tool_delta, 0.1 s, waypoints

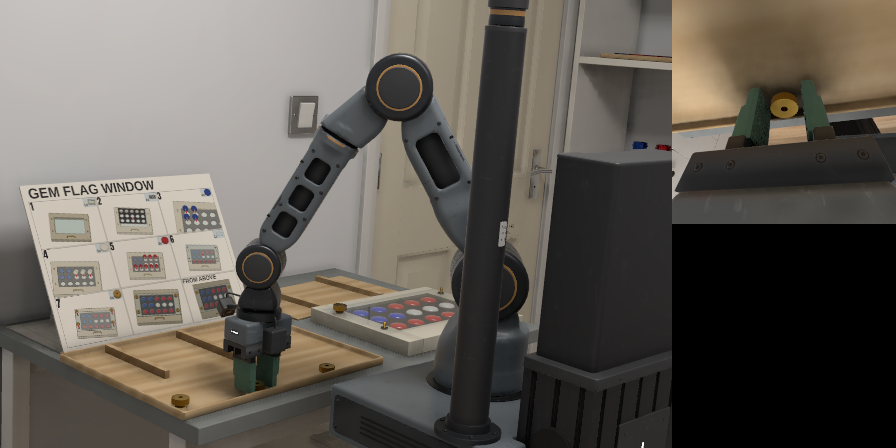R -89 540 1529, 1 100 0, 69 0 73, 34. Base. Camera 561, 1 18 98, 100 -7 0

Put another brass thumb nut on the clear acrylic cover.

R500500500501500500487 B500500500
